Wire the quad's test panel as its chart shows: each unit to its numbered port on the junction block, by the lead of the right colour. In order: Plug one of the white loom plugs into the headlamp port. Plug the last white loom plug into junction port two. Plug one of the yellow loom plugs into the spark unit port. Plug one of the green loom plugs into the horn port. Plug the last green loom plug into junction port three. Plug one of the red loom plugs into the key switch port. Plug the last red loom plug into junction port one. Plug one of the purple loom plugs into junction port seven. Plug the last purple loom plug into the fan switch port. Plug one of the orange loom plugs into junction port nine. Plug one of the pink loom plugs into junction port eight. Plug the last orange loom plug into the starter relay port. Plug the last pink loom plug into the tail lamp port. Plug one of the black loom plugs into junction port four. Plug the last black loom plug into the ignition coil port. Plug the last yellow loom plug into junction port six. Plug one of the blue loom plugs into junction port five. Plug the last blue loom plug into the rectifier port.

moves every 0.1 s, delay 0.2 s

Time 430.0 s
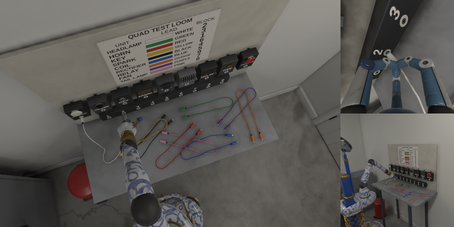C571 R443790340478569569521572434000t500494633i508502634m492502634e483696239

R500500503
hold
hold
R499500502
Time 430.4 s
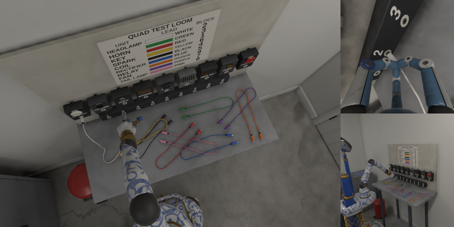C571 R443791340478569569521572434000t500494632i508502634m492502634e483696239

hold
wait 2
R499500505
R498500507
R497500508
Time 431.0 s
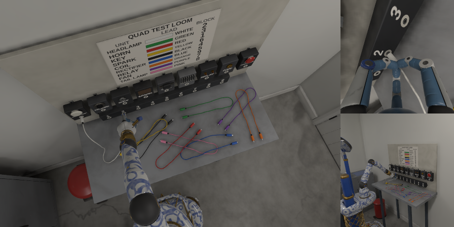C571 R443790340478569569521572434000t500494632i508503634m492503634e482696239

R497500508
R498501508
R499501506
Rm527486473
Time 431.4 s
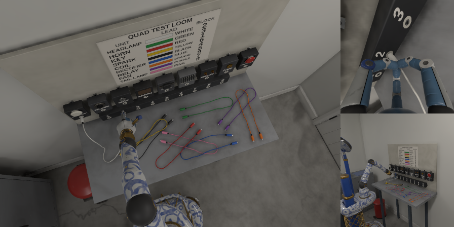C571 R442790342478569569521572434000t500495632i508503634m492503634e479697239

R498501506
hold
hold
R499502503
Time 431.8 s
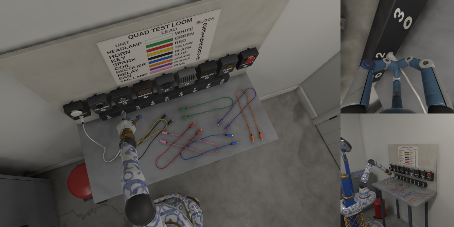C571 R442790342478569569521572434000t500495632i508503634m492503634e479697239

R500501500
R500501499i473486473
R500501499
hold
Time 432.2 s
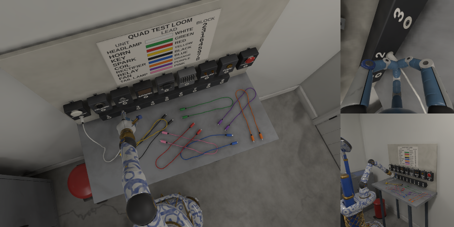C571 R442790342478569569521573435000t500495633i508503634m492503634e481696239

Rt500517484
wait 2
R500500500t500515486i476488475m524488475
R500499500t500503494i488495487m512495487
Rt500490499i504504496m496504496
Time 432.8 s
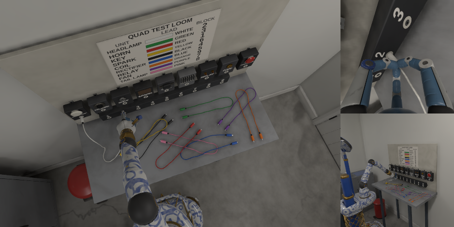C571 R442790342478569569521573435000t500494633i508503635m492503635e481696239

R501499499t500485501i510508498m490508498
R502498495t500486502i511510500m489510500
R503495493t500493500
R504492491i503502501m497502501
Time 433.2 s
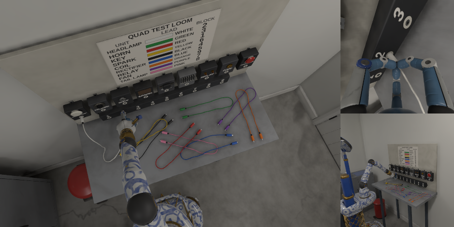C571 R442790341478569569521572434015t500483633i513507631m487507631e481696239

R504489489
R504486489e479494474
R503485491e474496473
R500488494e485498482
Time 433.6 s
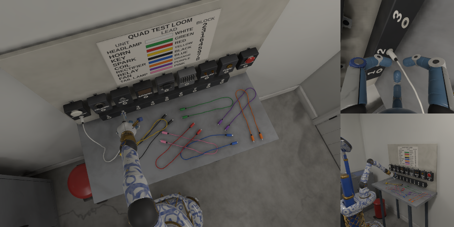C571 R444786337478569569521572434027t500479632i519511633m481511633e478693231

R503496497e495499493
Re498500498
hold
R500500500
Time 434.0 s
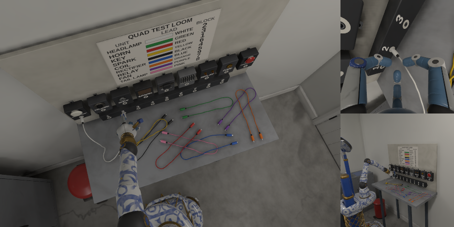C571 R445782335478569569521572434027t500479632i518511633m482511633e475692227

hold
R500499498
R504494487
R508489476
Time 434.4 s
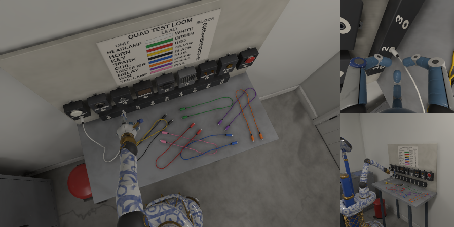C571 R445782335478569569521572434027t500479632i518511633m482511633e475692226

R511484467
R512483463
R512486466
R510490473
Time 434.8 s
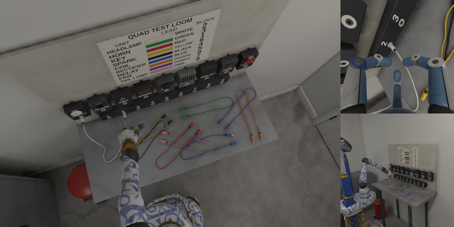C571 R448776323478569569522573435026t500479632i518511633m482511633e481687213

R507493480499500500500
R504495486
R503497493
hold
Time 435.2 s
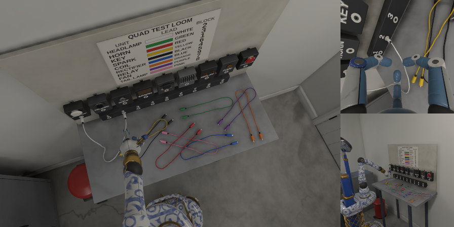C571 R452772312477569569521573435026t500479632i518511633m482511633e485684203

hold
hold
B500504500
B501513500
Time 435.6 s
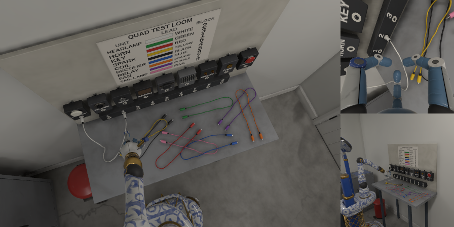C571 R453771311477569569522572434026t500479632i518511633m482511633e484684202

B501524500
B501533500
B502538500
B502538500
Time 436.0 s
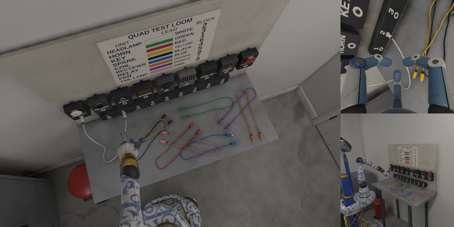C571 R446771309477569569522572434026t500479632i518511633m482511633e475684199

B502534500
B501525500
B500513500
hold
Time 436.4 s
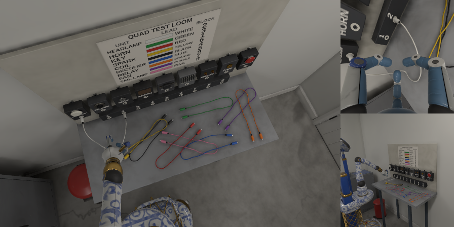C571 R430771305478569569522572434026t500479632i518511633m482511633e461684195

hold
hold
hold
hold
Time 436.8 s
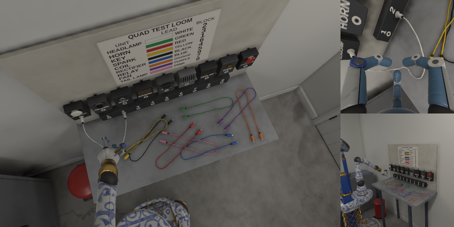C571 R429771304478569569522572434026t500479632i518511633m482511633e460684195

R503501499499494500500
R506503498499487500500
R509502497499484500500
R509500497499482499500
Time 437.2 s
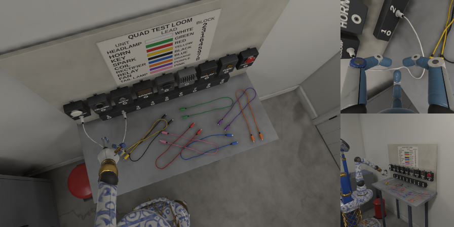C571 R429772304473570567526572435026t500479632i518511633m482511633e469683199

R507500496499481499500
R508500498499481500500
R508500498499481500500
R507500498500481500500
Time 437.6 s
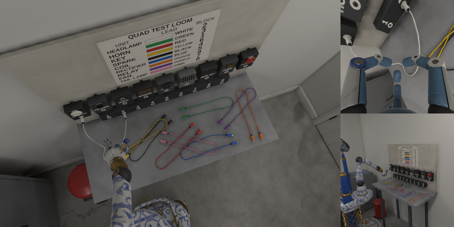C571 R432772302457571556543571444026t500479632i518511633m482511633e471683201

R508501497499481499500
R509501497499481499500
R508501498499481499500
R507501498499481499500
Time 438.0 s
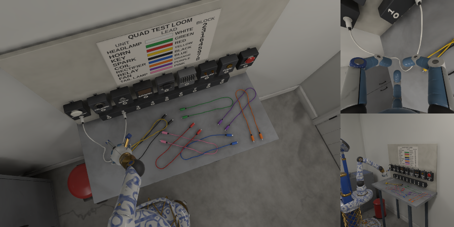C571 R436773301444572542558570458026t500479632i518511633m482511633e462685207

R507502498499481499500
R508503498499481499500e486512528
R507502498499482500500e489513527
R506502498499482500500
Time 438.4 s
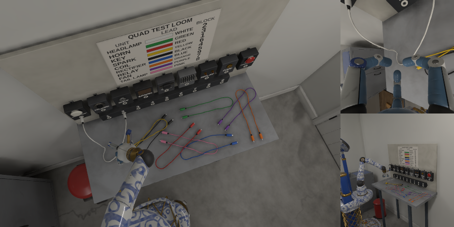C571 R439773299436573523569568476026t500479632i518511633m482511633e456690218

R507502499500481499500
R507503499500481499500
R506503499500481499500
R506502499500481499500
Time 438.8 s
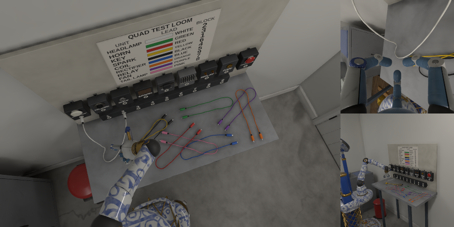C571 R442774298433574504574567496026t500479632i518511633m482511633e454695229

R506502500500481499500
R506502501500482499500
R505503501500482499500
R505504501500481499500
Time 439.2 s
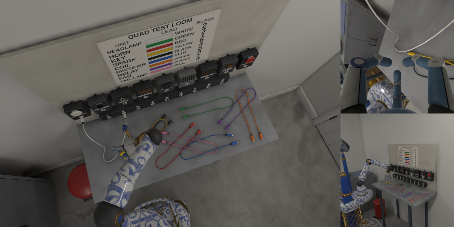C571 R445775297436575485573566517026t500479632i518511633m482511633e455701238

R505506502500481499500
R504507503500482499500e506513518
R504509504500482500500e512511517
R504511505500481500500e510513518
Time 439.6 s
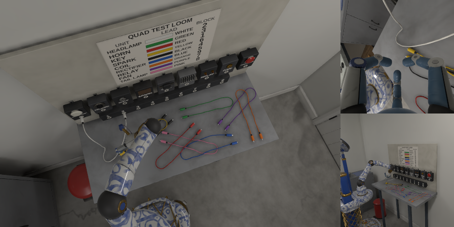C571 R447778297444576468566565538026t500479632i518511633m482511633e456707246

R504513506500481499500
R503516506500482499500e504518517
R502518506500482500500e506519517
R503520507501482500500
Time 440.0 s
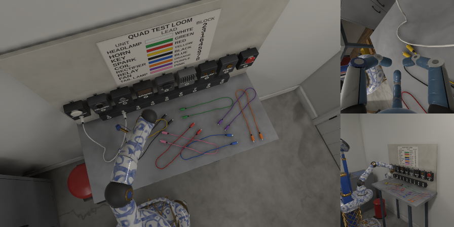C571 R449783299455576453553565555026t500479632i518511633m482511633e459713254

R502524506501486500500
R501527504500491500500
R501520502500496500500
R500510500
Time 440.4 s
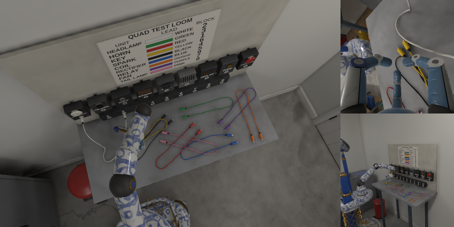C571 R450793302467576444539564566026t500479632i518511633m482511633e459722260

hold
hold
hold
R491502499
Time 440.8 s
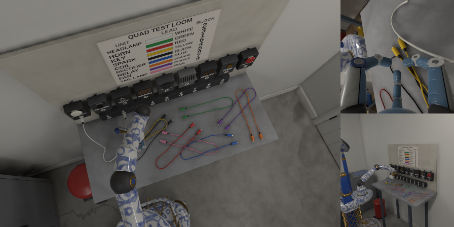C571 R450797302468576444537565567026t500479632i518511633m482511633e459723261

R481505498
R478508497500499499500
R481510497
R489512499
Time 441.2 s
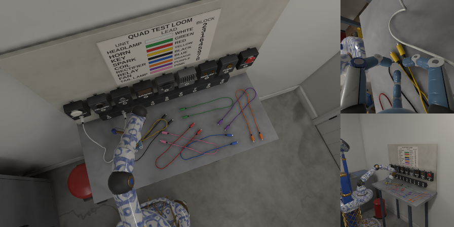C571 R444799301469577444537564567026t500479632i518511633m482511633e456724260

R496513500
R500511500
R500509500
R499507499
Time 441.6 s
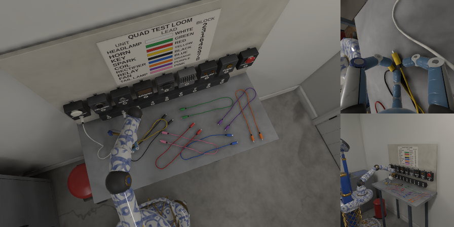C571 R442804301470577444538564567025t500479632i518511633m482508631e454726261

R499505499500500501500m500505502
R499505498
Ri500502501m499507503
Rt500503501i497500501m502505503
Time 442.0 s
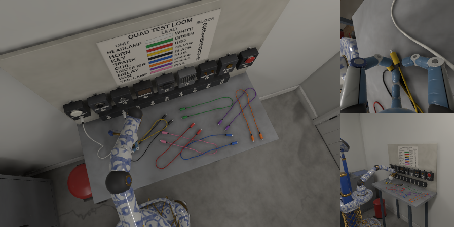C571 R442804301470578444538563568024t500479632i518509632m482506631e454726261

R498505498t500505500i496499500m504502502
R498504497t500505500i495499500
Rt500505500i495499500m504501502
Rt500504500i495499500m504500501
R498504498t500504500i495499500m504500501
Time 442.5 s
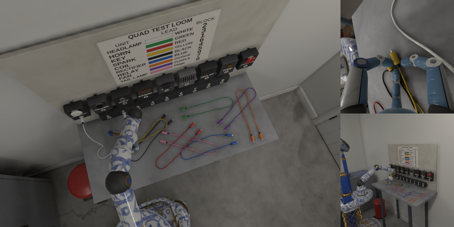C571 R442804301470578444538563568017t500484632i515507632m485506631e454726260

Rt500504500i495498500m504500501
Rt500502500i496498500m505500501
R498502498t500499500i500501500m505500500
R498496498m506499500
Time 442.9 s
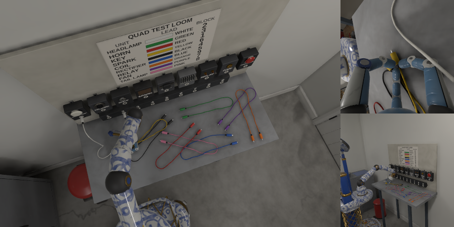C571 R442804301470577444538563568009t500488633i511506633m487505633e454726261

R498487499t500503498i495498497m505500497
R500479499t500505498i494496496m505499496
R501476500t500501500i499499500m502499500
R500482500t500503501i497498501m502499502
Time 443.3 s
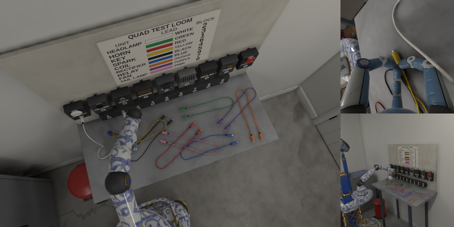C571 R441801300470577444537564567003t500489632i508505632m493504631e455723259

R500491500m502499502
R500496500t500504501m504498501
Rt500505500i495497500m505497500
Rt500506499i494497499m506497499
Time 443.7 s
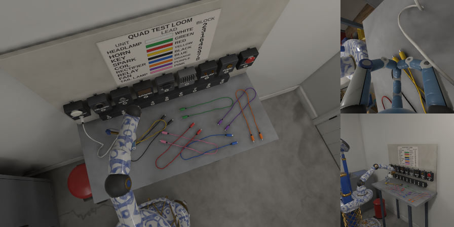C571 R441794300469577444537564567000t500491633i507504633m494503633e455721258

Rt500507498i493496498
Rt500505497i495497496m506497496
Rt500512491i485491486m516491486
Rt500518484i477486476m524486475
Rt500521481i473485470m527485469
Rt500520482i474485472m526484471
hold
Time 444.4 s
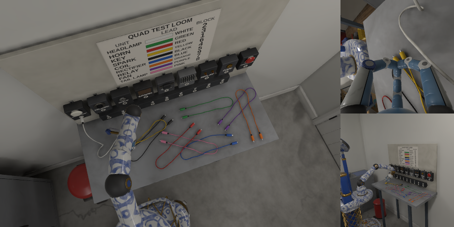C571 R441794300469577444537564567000t500495634i505503634m495503635e455721258

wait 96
R506489500501505499500t500518484i476486474m524485473
R513479501502511499500t500508491i487492485m513492485
R521486500501515500500t500493497i504502495m496502495
R525500501499516501500t500485500i512507498m487507498
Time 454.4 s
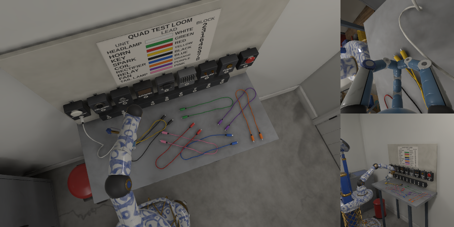C571 R444790301466578448543563565000t500494633i505503634m495503634e457717256

R520515502498511501500t500486502i512507500
R511523502499506501500t500491501i509506502
R504519501
R501509500
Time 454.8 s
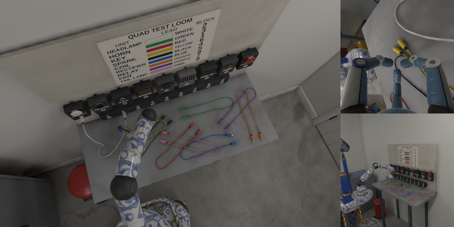C571 R451795301456576453553564556023t500479633i517509632m484509632e462717257

R500503500e496502501
hold
hold
hold
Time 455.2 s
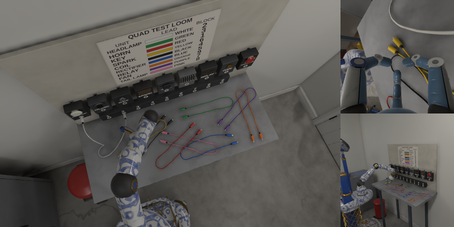C571 R452797302456576453553564556026t500479632i518511632m482510632e461718258

R491501499
R482503499
R477504498
R476505498
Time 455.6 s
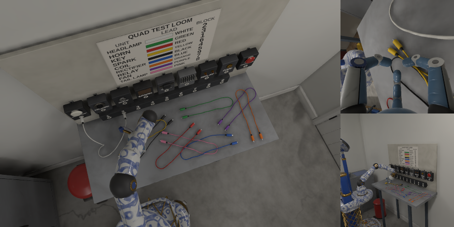C571 R448798301456577453553564555026t500479632i518511632m482510632e459718257

R483508499
R491512499
R496512500
R499509500
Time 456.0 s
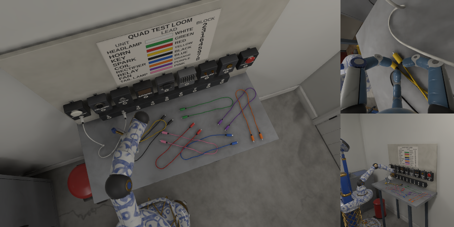C571 R440802301456577453553564555026t500479632i518511632m482510632e456719257

R500507500
R501506500
Rm499502501
Ri500502501m498503502
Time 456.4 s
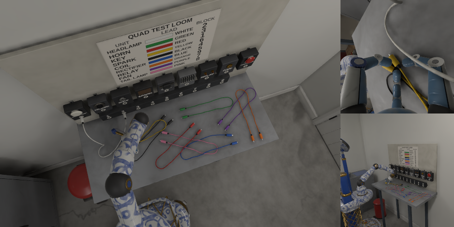C571 R440804301456577454553564556024t500479632i518509632m483508631e456720258

Rm498504502
Rm498505503
Rt500503500i498501501m501503502
Rt500505500i496500501m503501502
Rt500505500m504500501
Rt500504500i495499500m504500501
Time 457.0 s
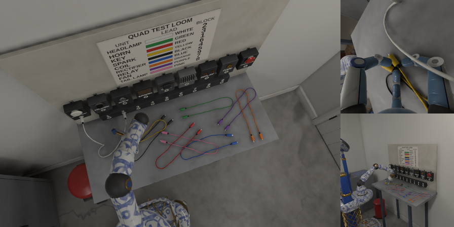C571 R440804301456577454553564556022t500480632i518508632m483507631e456720258

Rt500504500i495499500m505500501
Rt500504500i495499500m505500501
Rt500504500i495499500
Rt500499500i495499500m505500500
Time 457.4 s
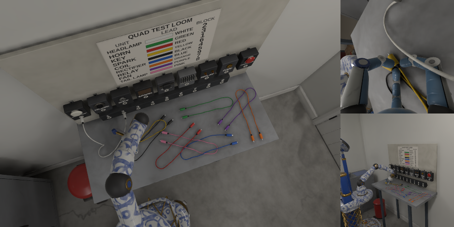C571 R440805301456577454553564556012t500486632i513506632m487505632e456720258

Ri495499500m501502500
Ri496498500
Ri496498500
Rt500506497i492496494m509497495
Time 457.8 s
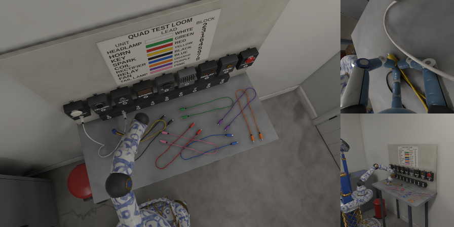C571 R440805301456577453553564556007t500486632i508504632m489504632e456721258

Rt500513492i484492485m518492487
Rt500518487i478489476m524489478
Rt500515489i478489476m524489478
Rt500514491i478489478m523490480
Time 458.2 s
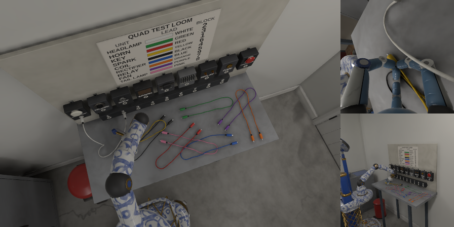C571 R440805301456577453553564556001t500491629i507502632m490502631e456721258

hold
R499502500t500514490m523490479
Rt500514489i477488476m524490478
hold
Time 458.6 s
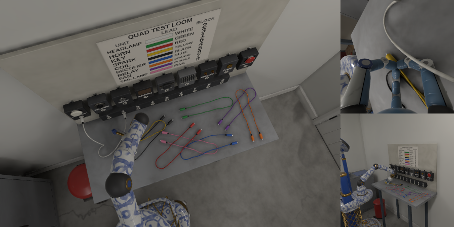C571 R440805301456577453553564556001t500491630i507502633m491502632e456721258

R499501500
R499494499t500515489
R499486499
R500477500m524490477
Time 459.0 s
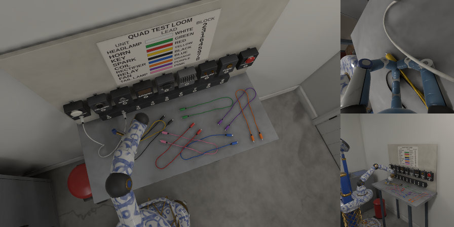C571 R440805301456577453553564556001t500492630i507502633m491502632e456720258

R500474500i476487476
R500482500
R500491500m525489476
R500496500t500515488i476487475
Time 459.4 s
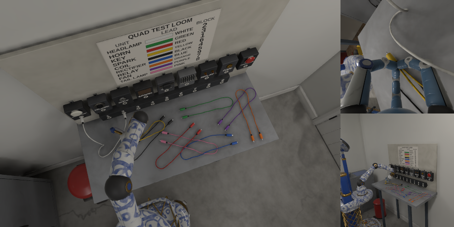C571 R440795301456577454553564556000t500492630i507503633m491502633e457716255

hold
R500500500
hold
hold
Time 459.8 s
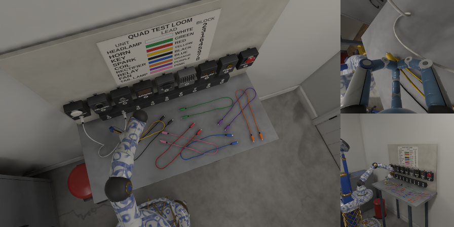C571 R440794301456577453553564556000t500492631i507503633m491502633e457716255

hold
R501487495499504501500
R502473489499508502500
R503463486498511502500e504475477
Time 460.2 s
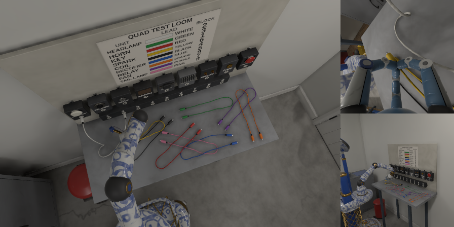C571 R440793300455576453553565555000t500492631i507503633m491502633e457714254

R503459485497513503500
R502458486497513504500
R503457487497513504500
R502456490497513504500
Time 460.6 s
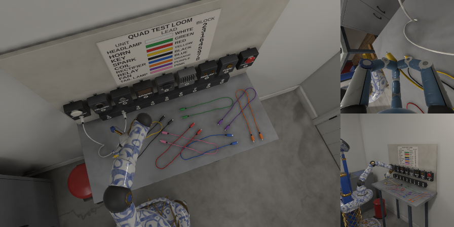C571 R441777295445573460559568543000t500492631i507503633m491502633e461703243

R501456492498513504500
R501456494498514505500
R501455496497514505500
R501455499498513506500
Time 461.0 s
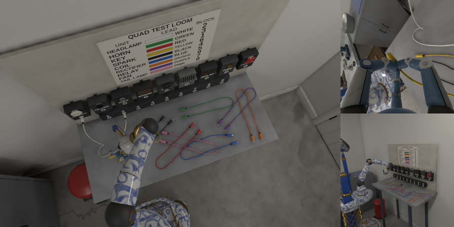C571 R441758291433569471563573528000t500492631i507503633m491502633e466693231

R500456500498513506500
R501456501498514506500
R501455501499514506500
R502455502500513506500
